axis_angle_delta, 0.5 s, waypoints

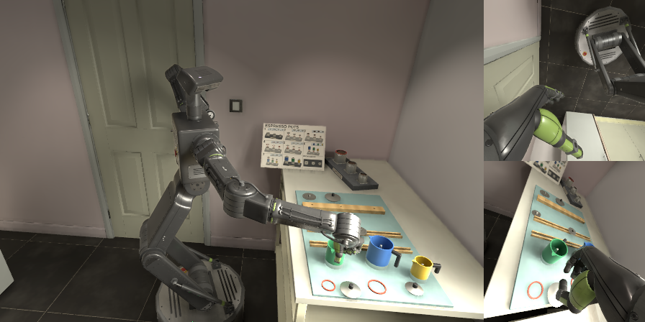R 366 -631 131, 1 0 -100, 76 65 1, 5, tips 18 33 106, 18 62 107, 6 44 74, -10 40 66, -22 39 59. L 22 378 162, -88 -37 -30, -21 -25 94, 96, tips 15 12 123, 21 -106 124, 4 -106 125, -13 -107 122, -28 -104 102. Base. Camera -149 -1190 785, 28 86 -42, 95 -30 2

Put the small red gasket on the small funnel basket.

right position: 0.3 0.1 -0.1; rotation: -0.22 0.97 0.11 0.2; gripper: 0.5; thumb: 0.0 0.0 0.0; index: 0.0 0.0 0.0; middle: 0.0 0.0 0.0; ring: 0.0 0.0 0.0; little: 0.0 0.0 0.0
left position: 0.3 0.1 0.0; rotation: -0.03 0.98 0.20 0.2
base: -1.2 -0.2 -2.1
